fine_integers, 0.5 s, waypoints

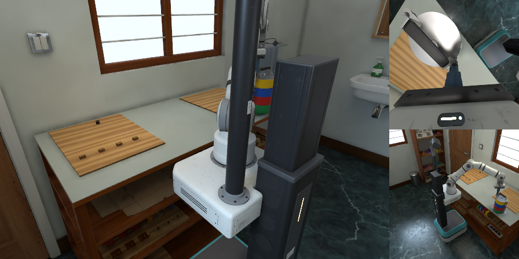R 385 -526 252, 0 1 -100, -81 58 0, 0. Base. Camera -424 579 541, 69 -57 -43, -64 -77 -1
38463,-52604,25246,-14336,27886,72,0,0,0,0

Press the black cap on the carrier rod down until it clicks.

38467,-52611,24276,-14320,27871,-83,0,-2,-3,-3
